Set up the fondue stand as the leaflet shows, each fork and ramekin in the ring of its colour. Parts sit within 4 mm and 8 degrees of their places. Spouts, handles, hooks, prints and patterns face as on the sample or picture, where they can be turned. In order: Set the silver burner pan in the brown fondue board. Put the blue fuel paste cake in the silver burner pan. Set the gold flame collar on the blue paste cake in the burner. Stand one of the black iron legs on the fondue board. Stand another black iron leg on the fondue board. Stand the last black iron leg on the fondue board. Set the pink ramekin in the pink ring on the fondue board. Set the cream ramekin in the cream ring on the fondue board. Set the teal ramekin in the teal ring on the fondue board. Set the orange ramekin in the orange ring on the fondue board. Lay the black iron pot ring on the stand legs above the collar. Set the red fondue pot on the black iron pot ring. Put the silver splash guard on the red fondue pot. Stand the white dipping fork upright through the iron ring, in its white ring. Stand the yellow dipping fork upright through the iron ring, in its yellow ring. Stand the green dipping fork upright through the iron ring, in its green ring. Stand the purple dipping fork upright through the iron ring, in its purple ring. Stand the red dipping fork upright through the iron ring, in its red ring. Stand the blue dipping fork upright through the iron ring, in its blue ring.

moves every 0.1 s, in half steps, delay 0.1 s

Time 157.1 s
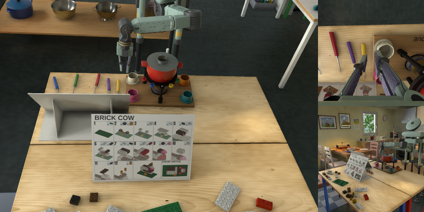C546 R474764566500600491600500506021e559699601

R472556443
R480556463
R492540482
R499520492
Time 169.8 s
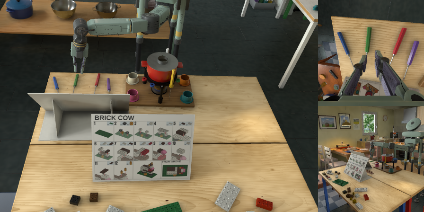C546 R413763558490599493598511516021e503707596

R477570503498514486500
R494548500498508490500
R498522501
R500504500
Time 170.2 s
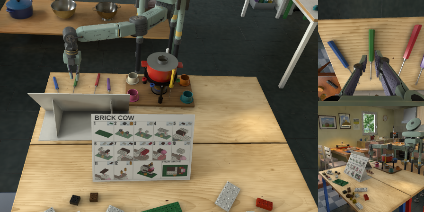C546 R407777559500600492600500506021e490714599

hold
hold
R500510500
R501520502498500501500
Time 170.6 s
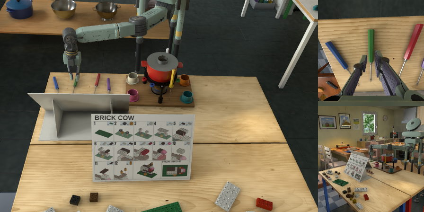C546 R407777559501600492600500505021e490715599

R503526501
R500526500
R500524500
R500524500
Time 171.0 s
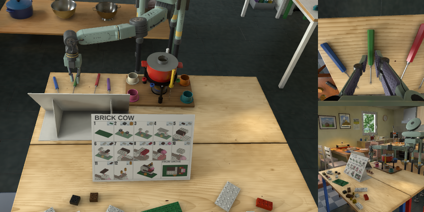C546 R407782559500600491600500505021e490716599

hold
R500506500
hold
hold
R500500500500500500479
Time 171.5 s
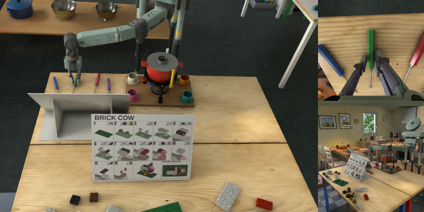C546 R407785559500600491600500505021e490718599

hold
hold
hold
hold
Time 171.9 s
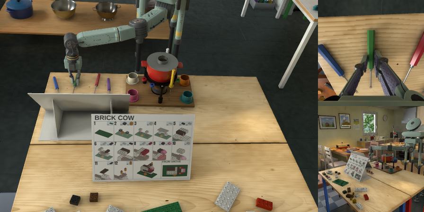C546 R407785559500600491600500505016e490718599

hold
R500490500
R502472499501496502500
R509452496501490502500
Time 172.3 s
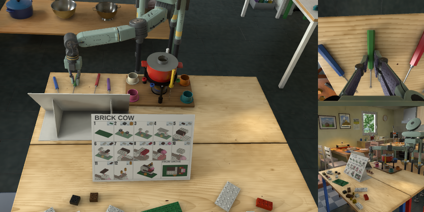C546 R407785559500600491600500505016e490718599

R520434492501484502500
R536426483502482504500
R554422473500478504500
R573428467500476506500
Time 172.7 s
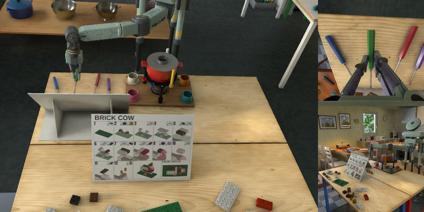C546 R413770556499600491599503517015e498709597

R582436463501474508500
R590444460504474509500
R589448465505476511500
R595448467503476512500
